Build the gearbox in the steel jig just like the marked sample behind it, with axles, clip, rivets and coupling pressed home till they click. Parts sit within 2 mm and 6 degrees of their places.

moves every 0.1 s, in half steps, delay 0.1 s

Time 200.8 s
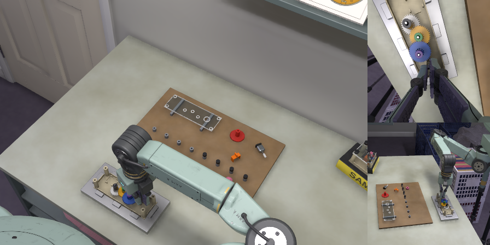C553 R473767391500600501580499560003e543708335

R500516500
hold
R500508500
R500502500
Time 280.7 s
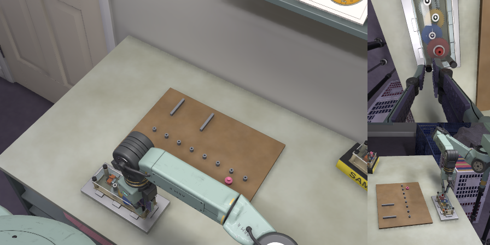C553 R475763384501600500569500573016e545706327

R501496502500500500515
R505478503500504500500
R514460506500510500500
R543462519500518500500
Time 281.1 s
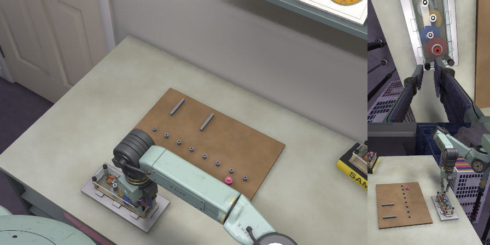C553 R476760384501600500570500571023e545705326

R574476535500526500500
R595494544500534500500
R601506549500536500500
R603510550502538499500
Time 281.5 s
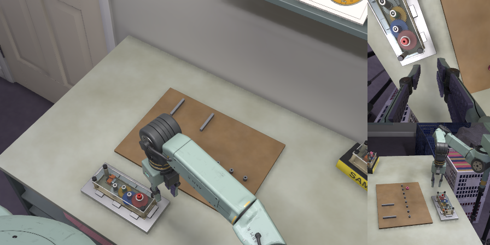C553 R492756392500600500583500555031e545704320

R603512550501540498500
R603512550501542498500
R601512549502540499500
R596516546502540499500
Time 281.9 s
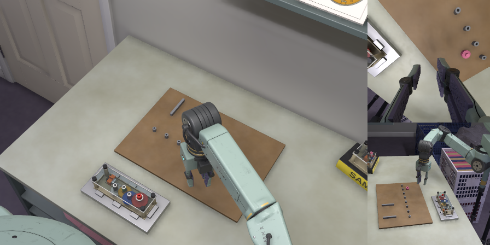C553 R514758402500600500596500529030e546706318

R582522540501538498500
R567532533501538498500
R551538525501536498500
R531540516500532500500
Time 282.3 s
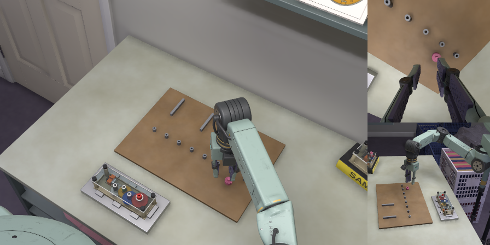C553 R530763410500600500600500501030e547708321

R515536508500526500500
R505522503502516499500
hold
hold
